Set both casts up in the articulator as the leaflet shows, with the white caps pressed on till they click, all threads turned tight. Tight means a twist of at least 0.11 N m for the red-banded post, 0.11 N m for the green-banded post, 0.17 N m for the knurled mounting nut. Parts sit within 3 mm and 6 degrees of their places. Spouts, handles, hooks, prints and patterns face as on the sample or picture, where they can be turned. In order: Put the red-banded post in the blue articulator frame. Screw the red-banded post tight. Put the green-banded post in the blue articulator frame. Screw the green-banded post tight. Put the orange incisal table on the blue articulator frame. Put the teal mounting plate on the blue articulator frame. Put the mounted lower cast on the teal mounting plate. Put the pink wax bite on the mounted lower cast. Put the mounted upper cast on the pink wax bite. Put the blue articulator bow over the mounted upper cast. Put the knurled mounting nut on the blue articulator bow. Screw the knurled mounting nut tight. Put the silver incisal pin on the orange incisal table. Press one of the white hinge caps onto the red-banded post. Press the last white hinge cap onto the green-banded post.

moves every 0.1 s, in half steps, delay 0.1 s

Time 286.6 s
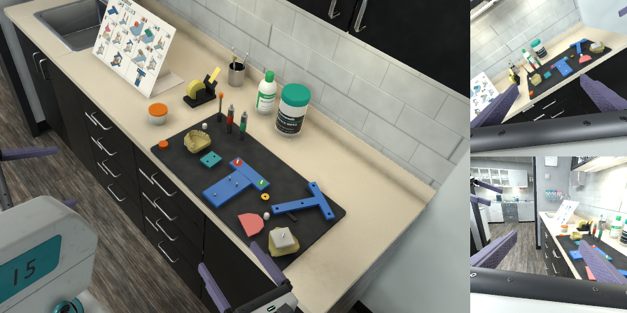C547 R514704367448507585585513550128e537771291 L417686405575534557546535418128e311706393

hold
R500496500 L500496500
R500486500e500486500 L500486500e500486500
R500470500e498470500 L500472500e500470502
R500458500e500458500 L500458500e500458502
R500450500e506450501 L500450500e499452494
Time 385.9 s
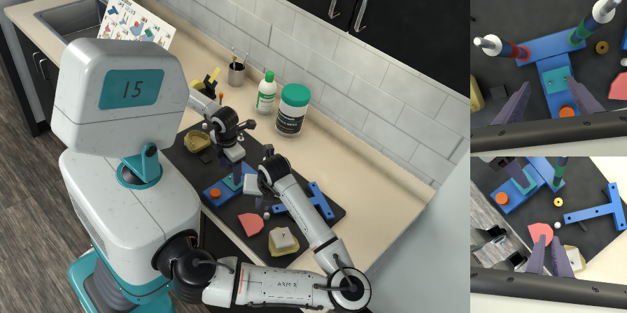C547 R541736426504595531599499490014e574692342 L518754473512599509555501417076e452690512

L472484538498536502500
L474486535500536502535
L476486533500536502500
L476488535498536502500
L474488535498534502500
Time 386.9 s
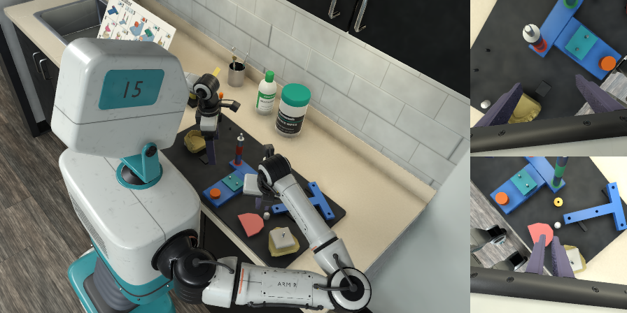C547 R541736426504595531599499490014e574692342 L504747492513599498491500400111e426690519

L476492535498536500500
L474494535500536498500
L474496537500536498500
L474496537500536498500
L472498540500536498500
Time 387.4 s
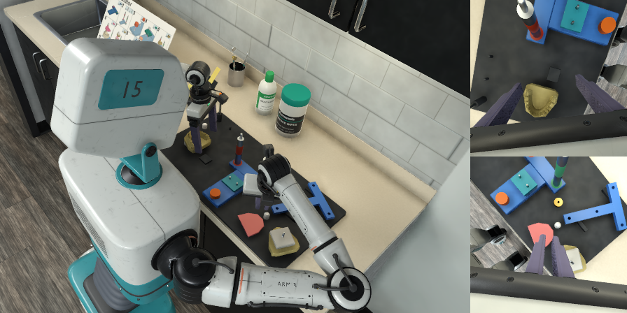C547 R541736426504595531599499490014e574692342 L497746501513599493461499408111e416691519

L470502540500534498500
L471508542500534498500e467500496
L472514540500534498500e469498496
L481520528500526498500e480506498
L492522515500518498500e492508497
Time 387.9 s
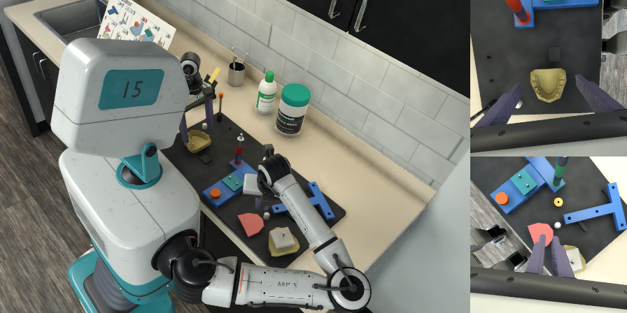C547 R541736426504595531599499490014e574692342 L489748512512599488431500427111e407691518

hold
L500504500500502500500
hold
hold
L502516498
L504532496
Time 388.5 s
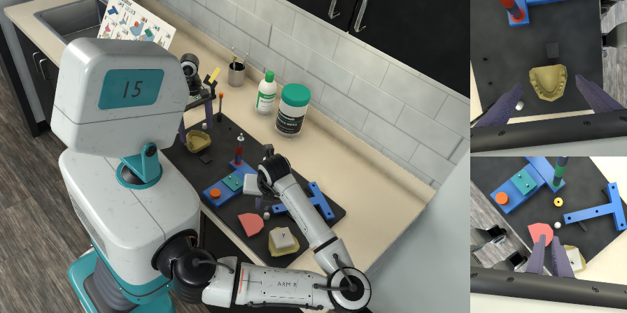C547 R541736426504595531599499490014e574692342 L489750513512598487427500431111e406693518

L505542495
L505544493
L505536495
L504526498
hold
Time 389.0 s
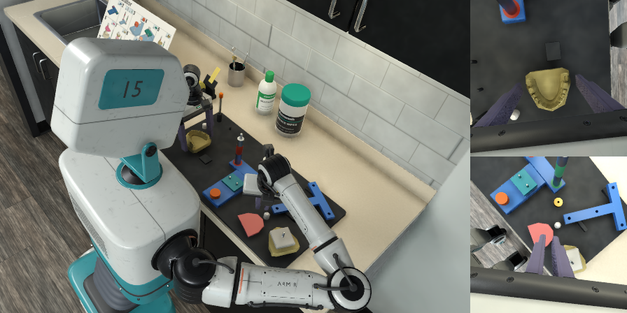C547 R541736426504595531599499490014e574692342 L490760512512598487427500431111e407696518

L500504498
hold
L500500500500502500473
hold
L500500500500500500500
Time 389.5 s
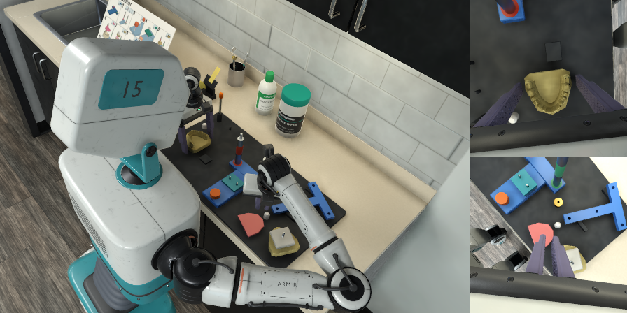C547 R541736426504595531599499490014e574692342 L490762512512598487427500432111e407696518

hold
hold
hold
L500490500500498500492
L502474498500496500500
L509462489500488500500
